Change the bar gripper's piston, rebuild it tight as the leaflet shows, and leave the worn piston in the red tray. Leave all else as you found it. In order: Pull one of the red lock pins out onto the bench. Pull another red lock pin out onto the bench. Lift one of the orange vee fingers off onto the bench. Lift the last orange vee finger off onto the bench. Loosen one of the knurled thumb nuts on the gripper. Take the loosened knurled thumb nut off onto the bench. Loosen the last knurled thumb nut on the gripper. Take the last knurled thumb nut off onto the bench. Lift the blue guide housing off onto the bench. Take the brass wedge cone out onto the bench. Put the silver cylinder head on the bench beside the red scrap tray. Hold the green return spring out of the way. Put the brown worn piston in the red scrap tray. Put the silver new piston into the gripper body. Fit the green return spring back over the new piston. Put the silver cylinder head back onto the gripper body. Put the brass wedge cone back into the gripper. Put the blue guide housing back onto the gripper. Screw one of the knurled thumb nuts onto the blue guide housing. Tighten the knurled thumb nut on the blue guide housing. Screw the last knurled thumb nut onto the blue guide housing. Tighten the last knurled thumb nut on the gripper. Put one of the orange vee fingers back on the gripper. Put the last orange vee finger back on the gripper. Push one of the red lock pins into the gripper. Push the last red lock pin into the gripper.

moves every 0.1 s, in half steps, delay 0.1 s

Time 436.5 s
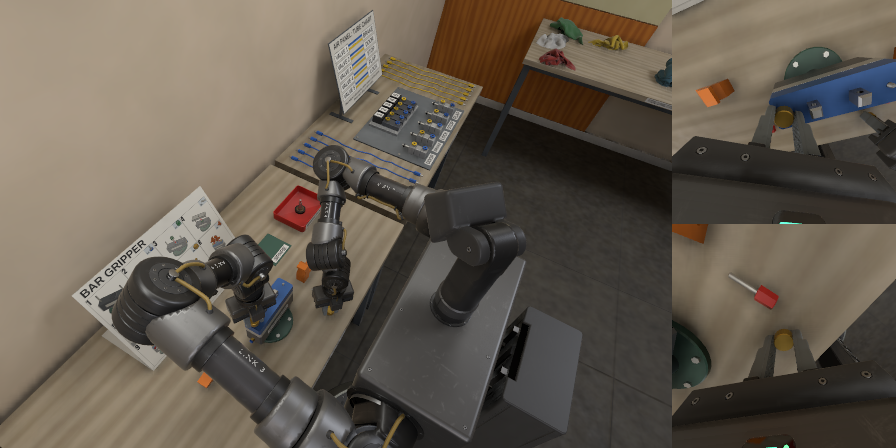C550 R519771388500600500596500529025e515674442 L467741363500600500586500552026e445634319

L502500496500622500500
L502500496500622500500
L502500496500620500500e504494502
L502500496500622500500
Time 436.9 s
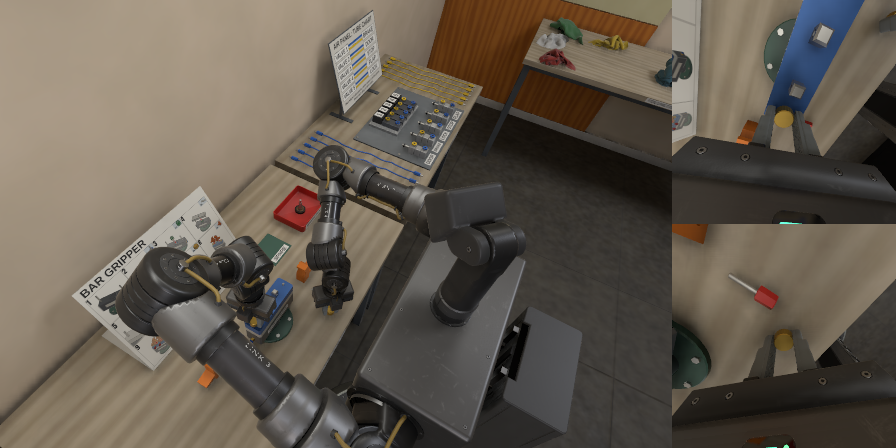C550 R519771388500600500596500529025e515674442 L467741363500600500589500455026e447630320

L502500496498622500500e502500504
L500500496498622500500e498504500
L500500498500622500500
L500500498500616500500
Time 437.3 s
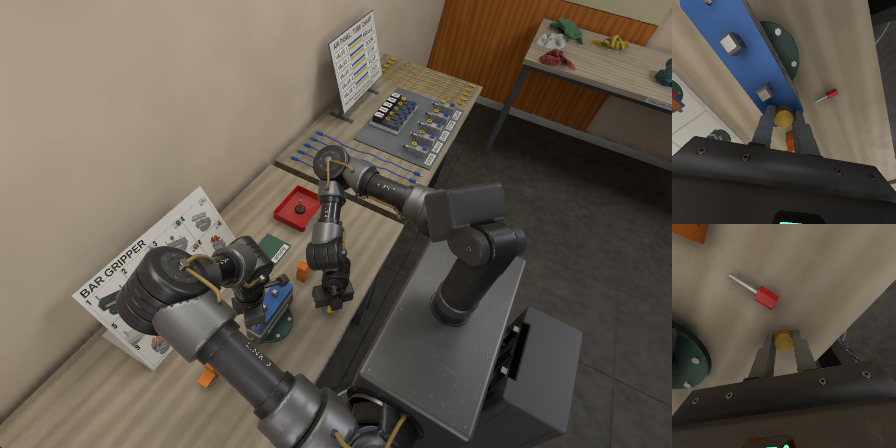C550 R519771388500600500596500529025e515674442 L467741363500600500520500402026e448630321

L500500498500588500500
L500500498500554500510
L500500498500520500509
L500500498500488500500
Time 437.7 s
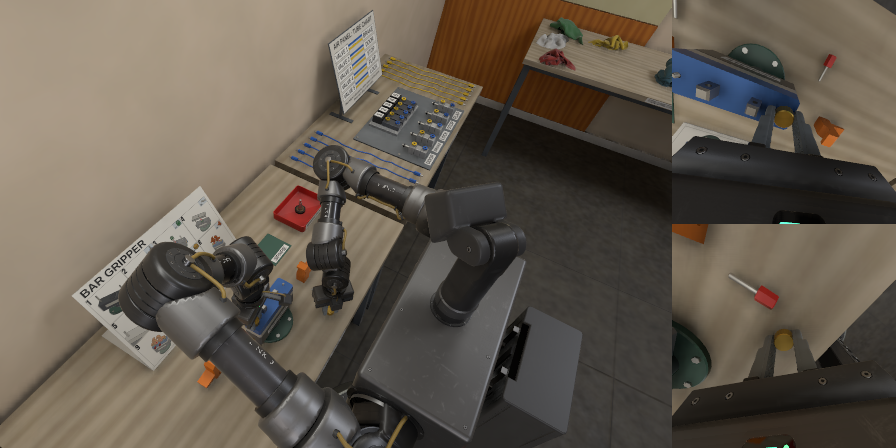C550 R519771388500600500596500529025e515674442 L467741362500600500465500406025e449628321

L500500500500444500500
L500500500500408500500
L500500500500392500500e490514495
L500500500500388500500
